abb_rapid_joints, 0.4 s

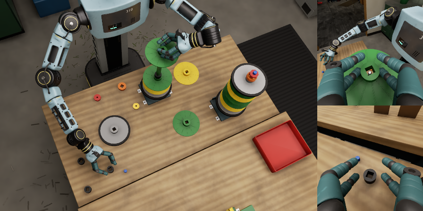R joints 47 48 -58 59 115 -22 35, 692 -333 57, 78 37 -50, 43 -90 0, 47, tips 19 -31 131, 19 31 131, -19 31 131, -19 -32 131. L joints 75 30 -32 90 128 -102 50, 399 63 461, -39 -77 -51, -89 45 0, 22, tips 19 20 129, 19 -18 129, -19 -26 131, -19 26 131. Torso joints 622. Base. Camera 982 -342 1589, -29 23 -93, 44 89 8
T_ROB_R: MoveAbsJ [46.8,47.9,-58.3,59.5,115.2,-22.0,34.7], vmax, fine, tool0;
T_ROB_R: g_MoveTo 46.5;
T_ROB_R: Set_thumb [18.6,-31.4,131.2];
T_ROB_R: Set_index [18.6,31.4,131.2];
T_ROB_R: Set_middle [-18.6,31.4,131.0];
T_ROB_R: Set_ring [-18.6,-31.6,130.8];
T_ROB_L: MoveAbsJ [75.5,30.0,-32.3,89.9,127.6,-102.0,49.8], vmax, fine, tool0;
T_ROB_L: g_MoveTo 21.7;
T_ROB_L: Set_thumb [18.6,20.3,129.2];
T_ROB_L: Set_index [18.6,-17.6,129.0];
T_ROB_L: Set_middle [-18.6,-25.9,130.6];
T_ROB_L: Set_ring [-18.6,25.7,130.6];
Set_torso [621.8];
Set_base [0.0,0.0,0.0];

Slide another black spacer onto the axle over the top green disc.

T_ROB_R: MoveAbsJ [45.7,40.6,-53.7,49.6,117.5,-24.0,25.6], vmax, fine, tool0;
T_ROB_R: g_MoveTo 23.3;
T_ROB_R: Set_thumb [18.6,-18.8,131.2];
T_ROB_R: Set_index [18.6,19.0,131.3];
T_ROB_R: Set_middle [-18.6,19.0,131.0];
T_ROB_R: Set_ring [-18.6,-19.2,130.8];
T_ROB_L: MoveAbsJ [67.3,32.7,-32.5,95.5,125.2,-99.6,45.7], vmax, fine, tool0;
T_ROB_L: g_MoveTo 21.5;
T_ROB_L: Set_thumb [18.6,20.4,129.1];
T_ROB_L: Set_index [18.6,-17.3,128.9];
T_ROB_L: Set_middle [-18.6,-17.3,128.4];
T_ROB_L: Set_ring [-18.6,17.3,128.4];
Set_base [-0.1,-0.2,0.0];
